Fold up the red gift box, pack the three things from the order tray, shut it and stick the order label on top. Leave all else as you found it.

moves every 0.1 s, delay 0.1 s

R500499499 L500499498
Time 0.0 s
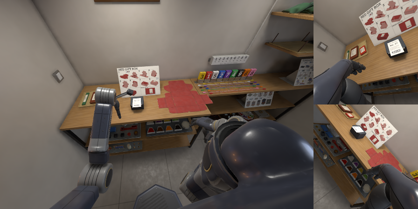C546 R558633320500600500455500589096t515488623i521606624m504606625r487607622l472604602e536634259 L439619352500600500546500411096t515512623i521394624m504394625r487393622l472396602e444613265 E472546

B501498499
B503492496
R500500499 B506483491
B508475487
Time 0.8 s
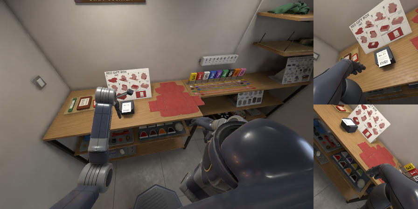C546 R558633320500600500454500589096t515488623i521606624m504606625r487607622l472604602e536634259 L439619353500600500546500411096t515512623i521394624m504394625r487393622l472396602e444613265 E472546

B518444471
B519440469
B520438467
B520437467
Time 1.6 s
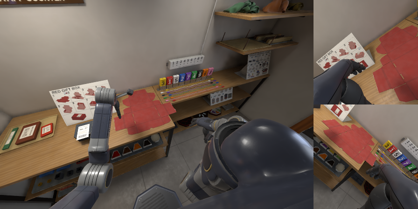C546 R558633320500600500454500589096t515488623i521606624m504606625r487607622l472604602e536634258 L439619352500600500546500411096t515512623i521394624m504394625r487393622l472396602e444613264 E472546

B517448473
B516453476
B514459478
B511466482
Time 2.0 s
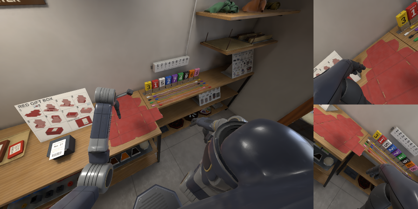C546 R557633320500600500454500589096t515488623i521606624m504606625r487607622l472604602e535634258 L438619352500600500546500411096t515512623i521394624m504394625r487393622l472396602e443613264 E472546

B509474486
B506482490
B503490494
hold
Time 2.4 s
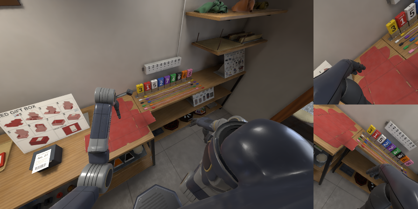C546 R557633319500600500454500589096t515488623i521606624m504606625r487607622l472604602e535634257 L438619352500600500546500411096t515512623i521394624m504394625r487393622l472396602e443613264 E472546

hold
hold
hold
hold
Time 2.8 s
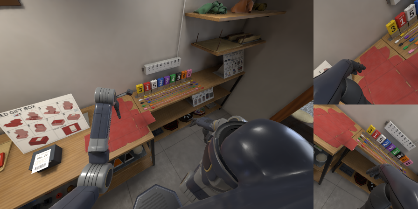C546 R558633320500600500454500589096t515488623i521606624m504606625r487607622l472604602e536634259 L439619353500600500546500411096t515512623i521394624m504394625r487393622l472396602e444613265 E472546

hold
hold
hold
hold
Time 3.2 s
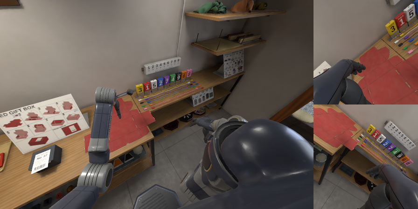C546 R558633320500600500454500589096t515488623i521606624m504606625r487607622l472604602e536634259 L439619352500600500546500411096t515512623i521394624m504394625r487393622l472396602e444612265 E472546

R499501498 L499501498
R500506499e500507500 L500506499e500506501
R500513499e501515502 L500513499e500514501
R500520499e500520500 L500520499e500520500
